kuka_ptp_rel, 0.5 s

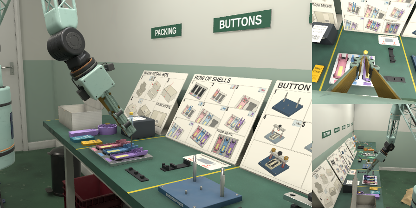R joints 70 44 123 91 33 -155, 445 -600 902, 58 -1 -81, -4 -100 -2, 11. Torso joints 160. Camera -4 -1572 1142, 49 86 -15, 87 -50 0

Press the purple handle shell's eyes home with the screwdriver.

PTP_REL {A1 -0.09, A2 0.90, A3 -0.54, A4 2.28, A5 -0.70, A6 -0.11}
GRIP(0.0)
